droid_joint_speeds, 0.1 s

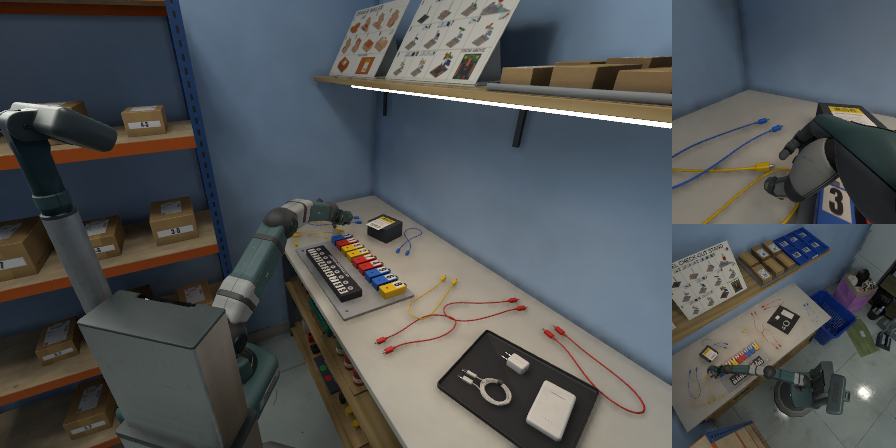R joints 8 54 59 14 51, 874 -79 58, 46 41 -78, 69 -73 3, 18, tips 15 24 125, 15 70 125, 6 44 74. Torso joints 513. Base. Camera -438 -438 742, 86 25 -45, 26 -96 -3

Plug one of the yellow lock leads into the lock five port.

[0.00, 0.00, 0.00, 0.00, 0.00, 0.82, 0.000, 0.000, 0.000, 0.000, 0.000, 0.000, 0.000, 0.000, 0.000, 0.000, 0.000, 0.000, 0.00]
